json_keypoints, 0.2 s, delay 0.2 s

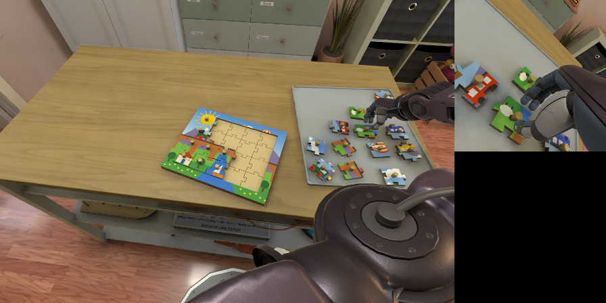R 236 -642 44, 0 0 -100, 74 -67 0, 21, tips 13 22 105, 20 55 106, 5 56 105, -8 34 55, -18 33 50. Base. Head -34 55. Camera 109 -45 535, 47 -32 -82, -57 -82 0
{"arm": {"points": [236.0, -641.9, 164.1, 220.8, -628.0, 44.1, 251.2, -655.3, 44.1], "thumb": [12.6, 22.4, 104.6], "index": [20.2, 55.3, 105.6], "middle": [5.0, 56.3, 105.4], "ring": [-8.3, 33.9, 55.4], "little": [-18.0, 32.8, 49.7]}, "base": [0.0, 0.0, 0.000], "head": [-0.602, 0.958]}

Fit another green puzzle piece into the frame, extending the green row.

{"arm": {"points": [236.3, -641.7, 144.8, 226.3, -632.6, 24.9, 246.2, -650.5, 24.8], "thumb": [12.7, 30.0, 104.6], "index": [20.3, 46.8, 105.7], "middle": [5.0, 48.4, 105.4], "ring": [-8.3, 33.9, 55.5], "little": [-17.8, 32.8, 49.8]}, "base": [-0.1, -0.1, 0.000]}
